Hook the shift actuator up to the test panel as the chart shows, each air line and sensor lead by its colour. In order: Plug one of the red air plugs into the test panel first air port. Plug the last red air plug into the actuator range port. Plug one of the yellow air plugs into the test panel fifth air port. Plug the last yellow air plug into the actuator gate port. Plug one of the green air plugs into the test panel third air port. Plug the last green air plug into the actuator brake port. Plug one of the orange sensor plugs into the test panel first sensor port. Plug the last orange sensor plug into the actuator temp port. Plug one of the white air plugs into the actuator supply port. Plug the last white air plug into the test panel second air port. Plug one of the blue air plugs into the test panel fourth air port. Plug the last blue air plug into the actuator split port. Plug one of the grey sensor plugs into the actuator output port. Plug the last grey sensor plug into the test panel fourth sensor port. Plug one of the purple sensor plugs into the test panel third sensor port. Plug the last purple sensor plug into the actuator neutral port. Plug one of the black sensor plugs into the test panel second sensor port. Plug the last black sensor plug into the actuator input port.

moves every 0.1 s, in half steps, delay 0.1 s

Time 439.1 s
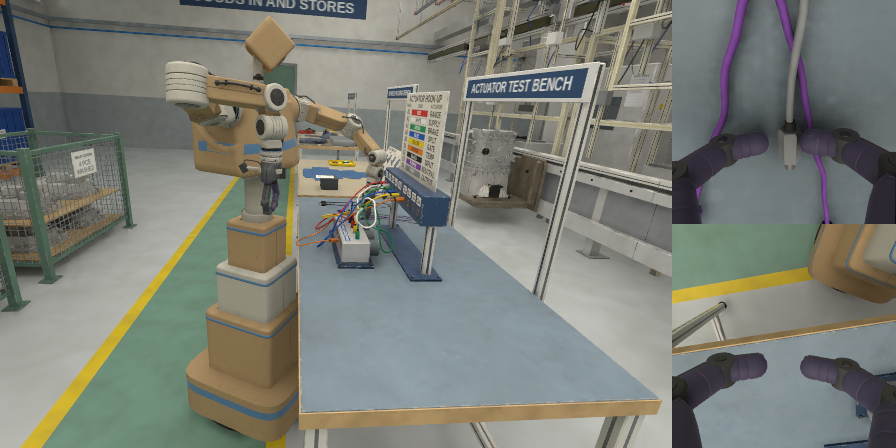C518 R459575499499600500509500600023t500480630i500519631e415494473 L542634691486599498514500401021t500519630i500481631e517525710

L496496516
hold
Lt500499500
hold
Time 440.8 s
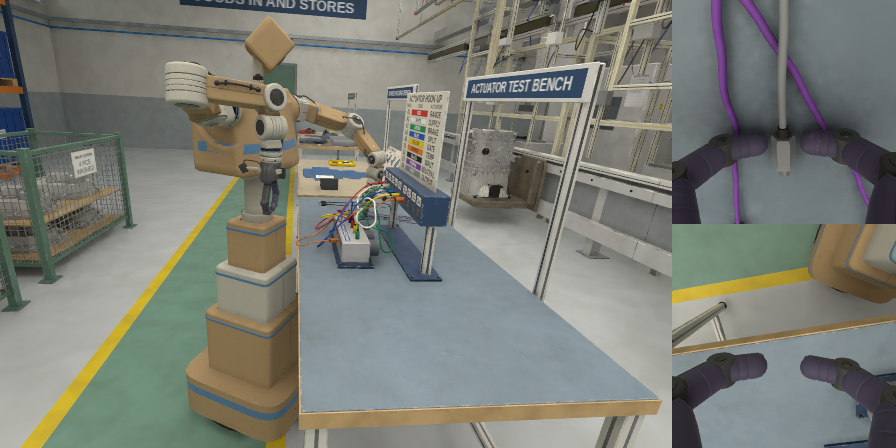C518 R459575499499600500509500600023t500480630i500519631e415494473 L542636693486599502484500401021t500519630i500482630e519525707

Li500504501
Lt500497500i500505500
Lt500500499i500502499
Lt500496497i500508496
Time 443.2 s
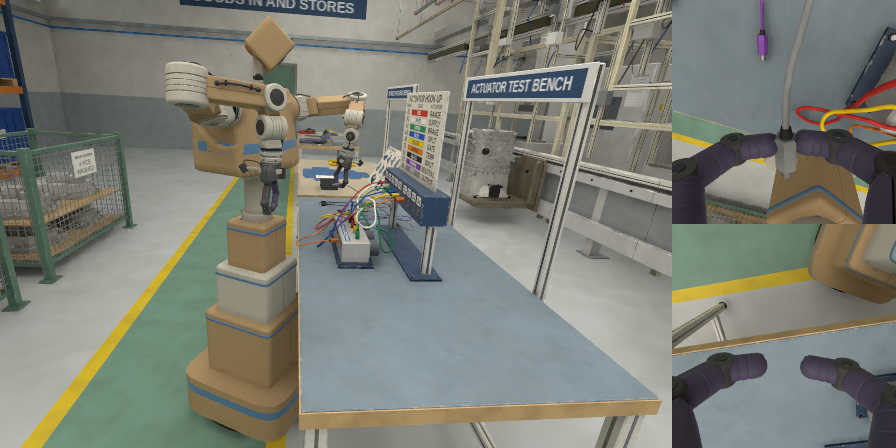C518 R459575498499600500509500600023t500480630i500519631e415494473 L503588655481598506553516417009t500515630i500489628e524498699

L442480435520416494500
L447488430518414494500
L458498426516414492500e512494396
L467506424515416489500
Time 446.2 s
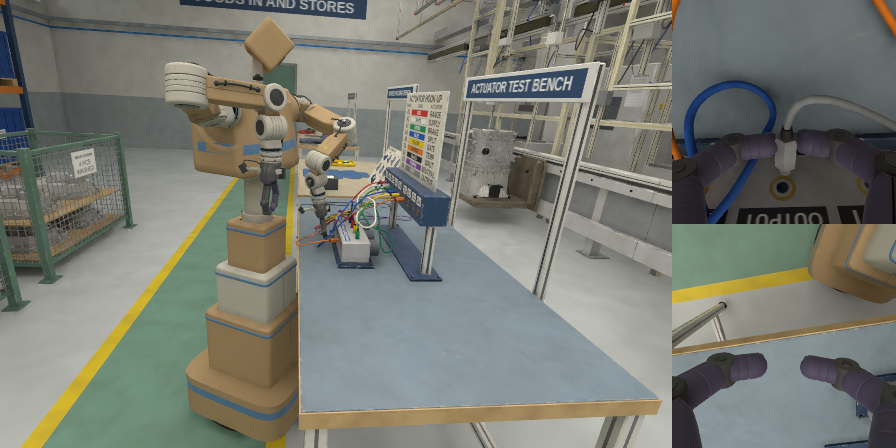C518 R459575498499600500509500600023t500480630i500519631e415494473 L495627595518598502489500599010t500515631i500489628e509526627

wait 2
L504496501499496498500
L510494500499494498500
L513492499499494496500
L513492499499494496500
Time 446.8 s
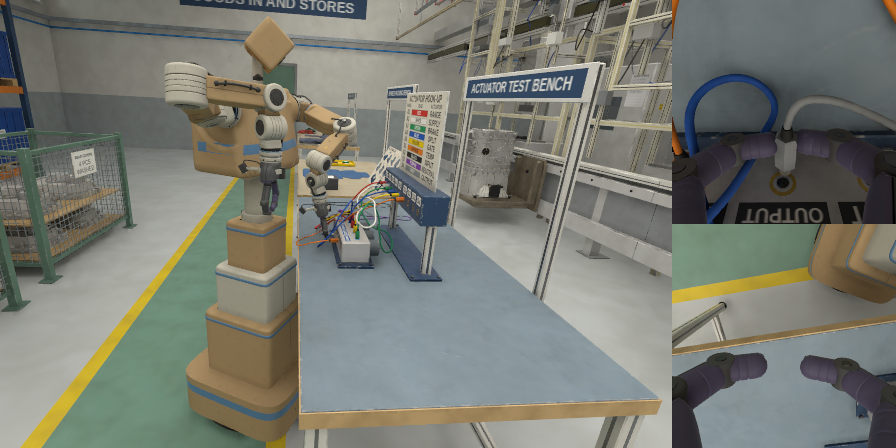C518 R459575498499600500509500600023t500480630i500519631e415494473 L497626595519598502486501599010t500515631i500489628e509526627

L508494500
L505496503500498498500
L503498503
L503498503
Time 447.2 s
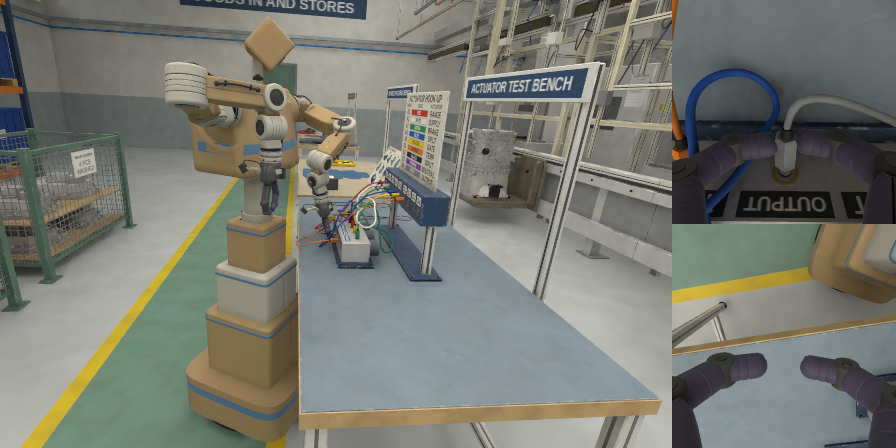C518 R459575498499600500509500600023t500480630i500519631e415494473 L499626594521598503484501599010t500515631i500489628e510526627

L505498503
L507498504
L507498504t500491495i500510496
Lt500490494i500513495
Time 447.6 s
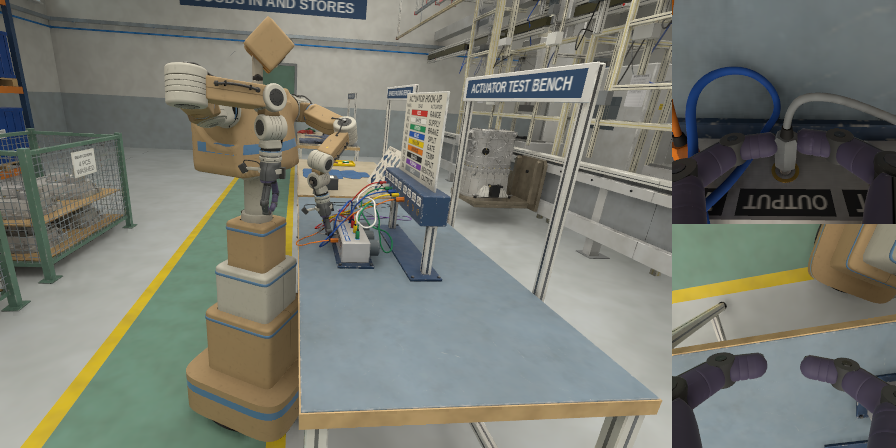C518 R459575498499600500509500600023t500480630i500519631e415494473 L500626594521598503484501599010t500515631i500489628e510525627

Lt500488493i500515493
Lt500486492i500517491
Lt500484490i500520488
L507498504t500484489i500521487
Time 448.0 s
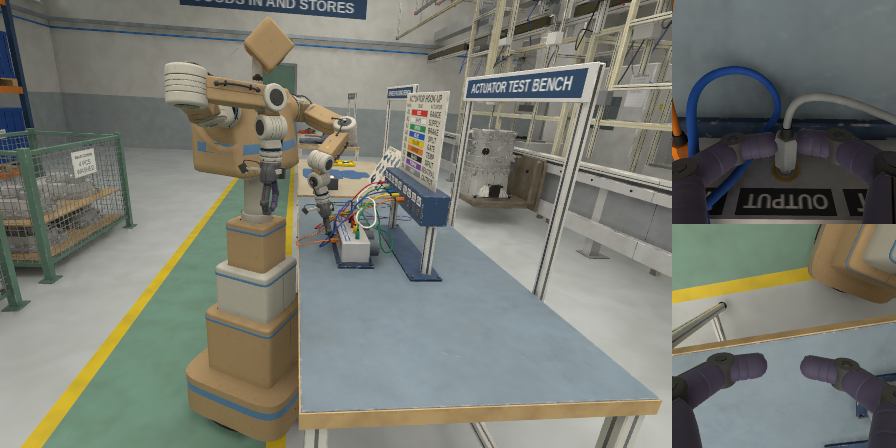C518 R459575498499600500509500600023t500480630i500519631e415494473 L500626594521598503484501599010t500515631i500489628e510525627

L511498505
L513498505
L515498506
L519496507
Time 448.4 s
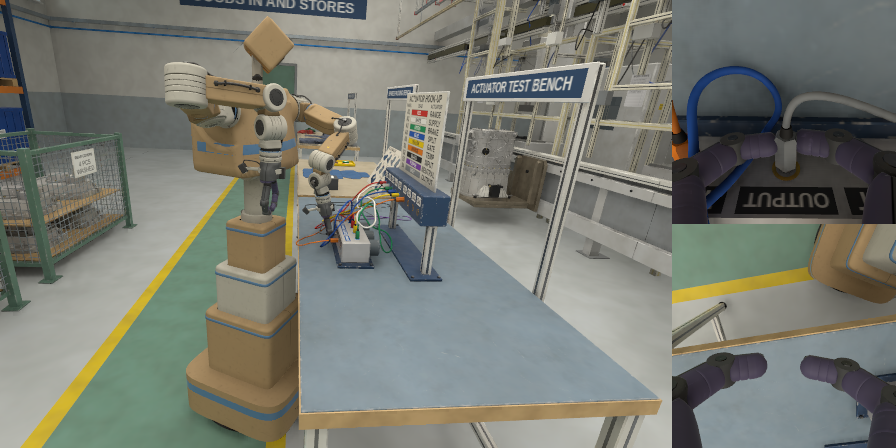C518 R458575498499600500509500600023t500480630i500519631e415494473 L501626594521598503484501599009t500515630i500489628e510525628

L519496507
L519498507
hold
hold
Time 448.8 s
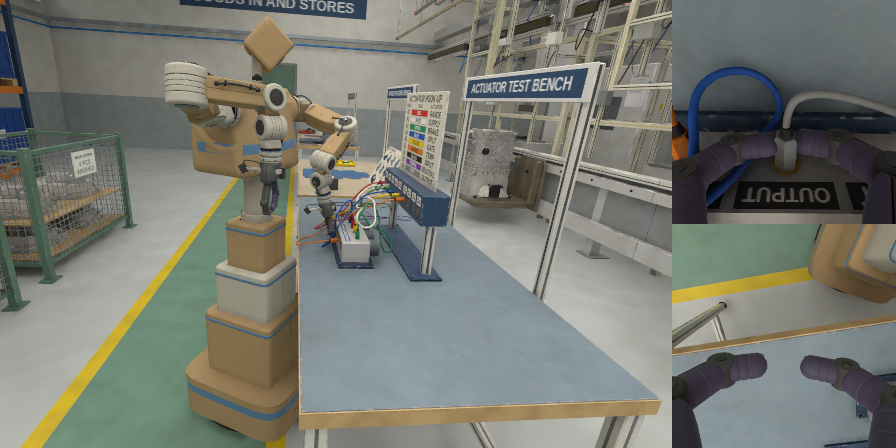C518 R459575498499600500509500600023t500480630i500519631e416494473 L502626595521598503484501599009t500515630i500489628e511525628

hold
L503498503
L497498503
hold
hold
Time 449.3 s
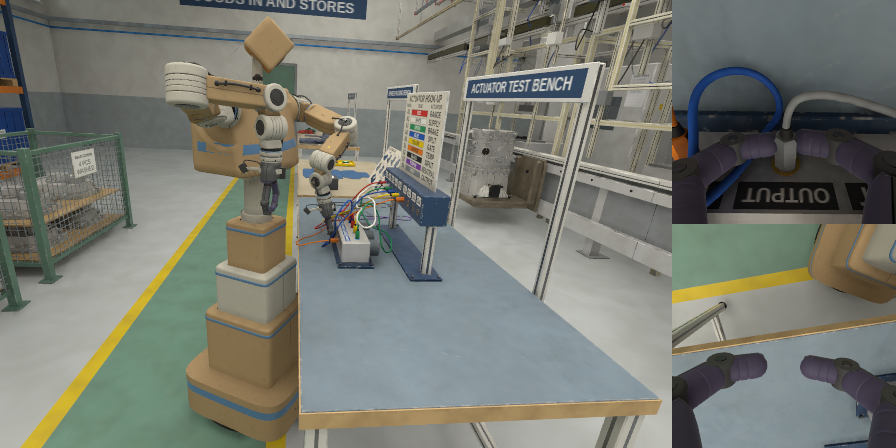C518 R459575498499600500509500600023t500480630i500519631e416494473 L502626595521598503484501599009t500514630i500489628e511525628

hold
L495498503
L493498503
hold
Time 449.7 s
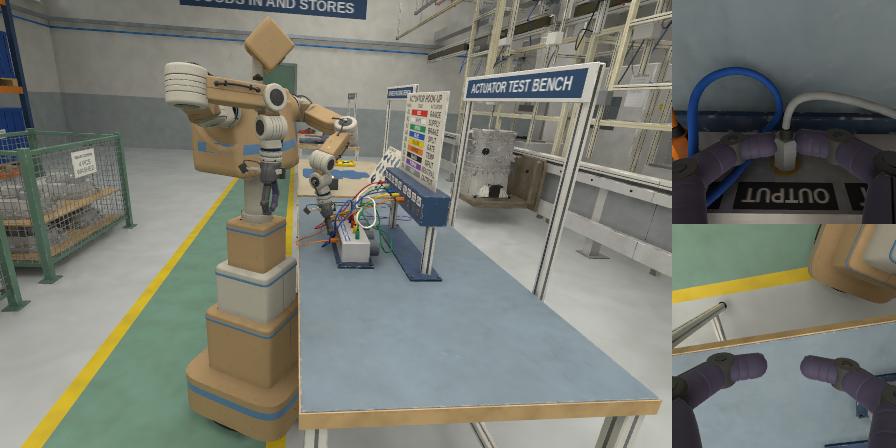C518 R459575498499600500510500600023t500480630i500519631e415494473 L502626595522598503484501599009t500514630i500489629e510525628

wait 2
Lt500486491i500519489
Lt500494495i500509495
Lt500503500i500496501
Lt500506501i500492502
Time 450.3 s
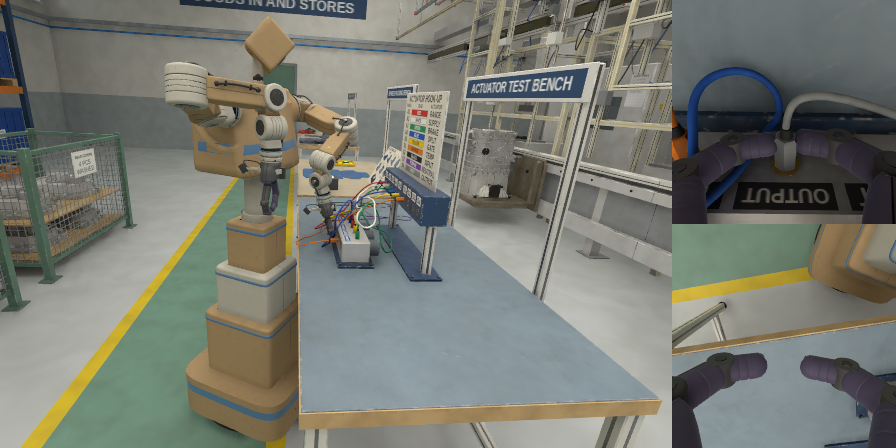C518 R459575498499600500509500600023t500480630i500519631e415494473 L502626595522598503484501599010t500515630i500489629e510525628

Lt500506500i500490502
Li500491502
Lt500501499
Li500499500
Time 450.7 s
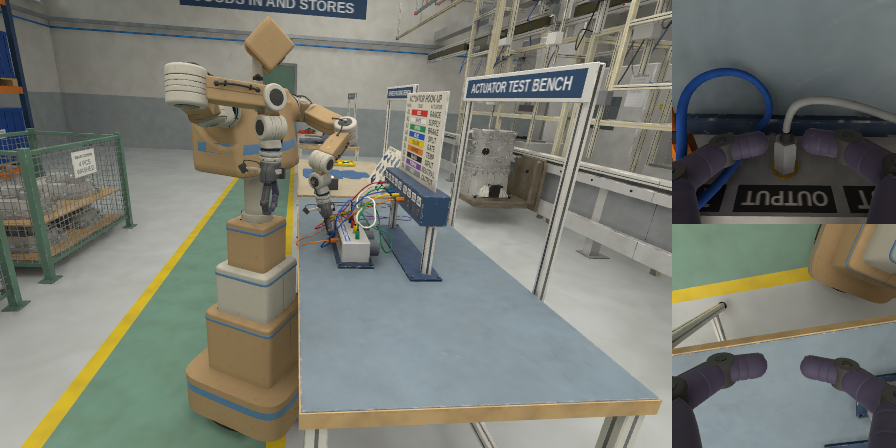C518 R459575498499600500510500600023t500480630i500519631e415494473 L501626595521598503484501599025t500521631i500480630e510526628

Li500501500
hold
Li500501500
Li500501500
hold
L495478503
L487444501
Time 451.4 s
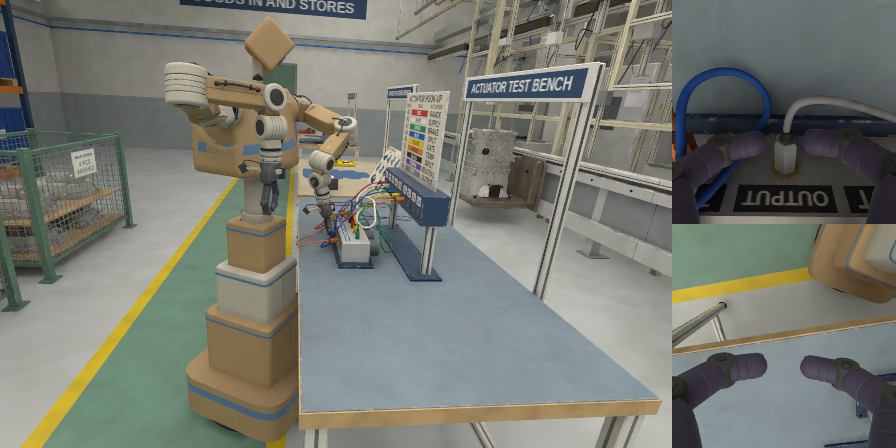C518 R459575498499600500509500600023t500480630i500519631e415494473 L501625595521598503484501599024t500521630i500480630e511525627

L483412504500500502500i500499500e513438499
L484394508497498505500e514406501
Re502498500 L491390531495494511500e528388527
L500402562494490517500e545406570
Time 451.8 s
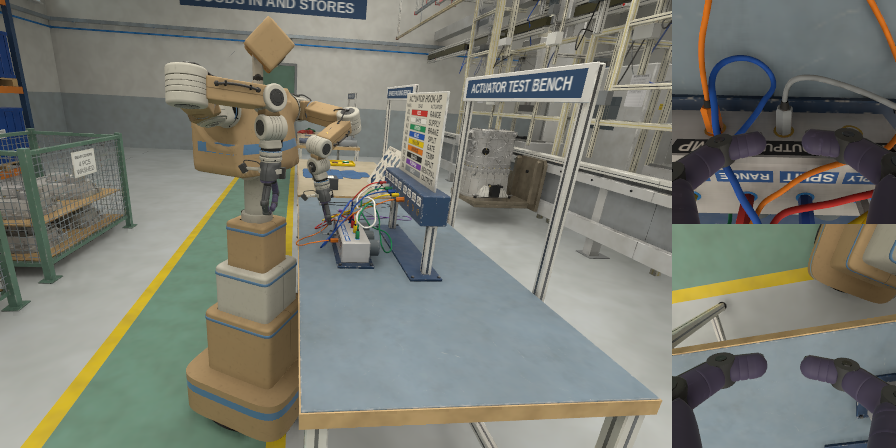C518 R459575498499600500509500600023t500480630i500519631e415494473 L498607595519598501483503598025t500521630i500479631e515507630

L512414587493486521500e558430612
L519430601494482523500e557452639
L523444610497478522500e544464650
L525454613499474520500
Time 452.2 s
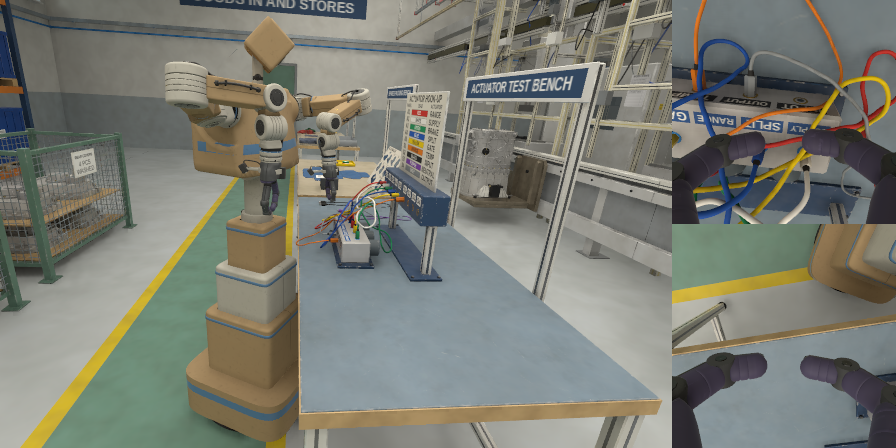C518 R459575498499600500509500600023t500480630i500519631e415494473 L501590613505600496472505596025t500521630i500479631e526495657

L526464617502472519500
L527472620505470515500
L527482619507468512500
L528490618510466509500
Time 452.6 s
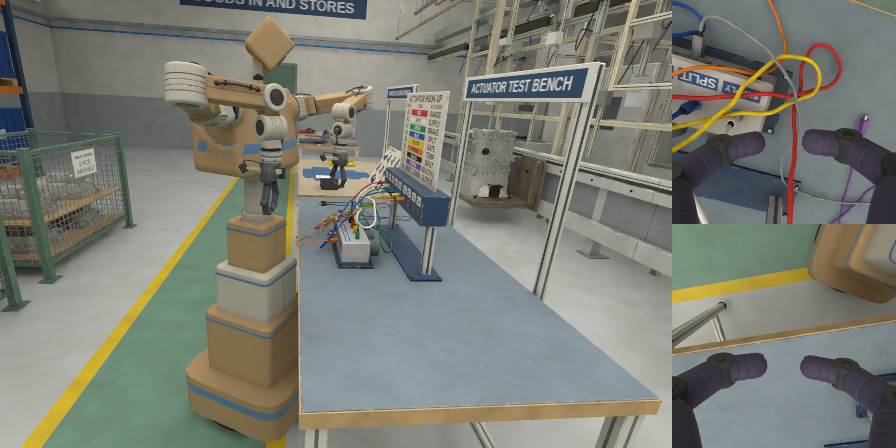C518 R459575498499600500509500600023t500480630i500519631e415494473 L507583637495600497453500588025t500521630i500479631e526493689

L529496622513464505500e463492604
L527504620514464501500e458488589
L528510616513466497500
L528516616512468493500
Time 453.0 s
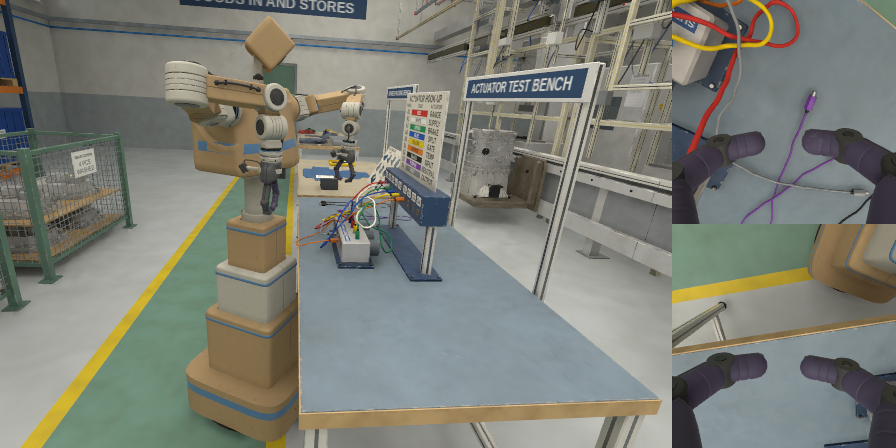C518 R459575499499600500509500600023t500480630i500519631e415494473 L513584662492600503431492572025t500521630i500479631e517493711

L527524613513470489500
L526532615512470484500
L526536609510476482500
L523540602507482481500
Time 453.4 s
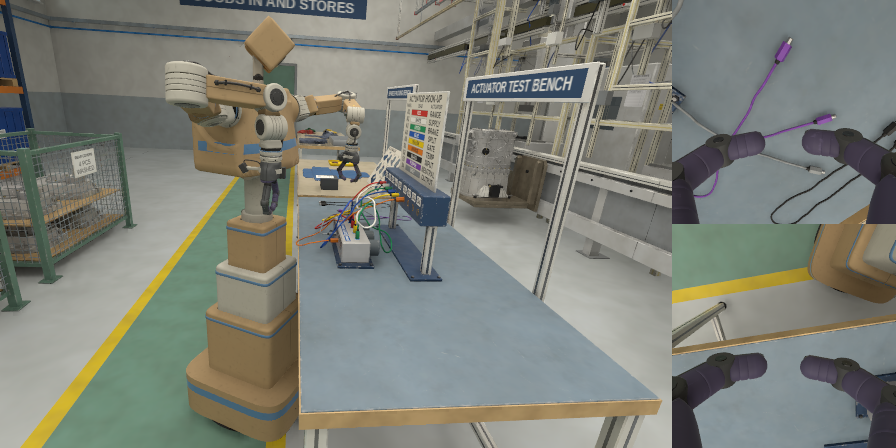C518 R459575499499600500509500600023t500480630i500519631e415494473 L520589686499600509417494555025t500521630i500479631e504502728

L516532578506488485500
L507514541504494491500
hold
hold
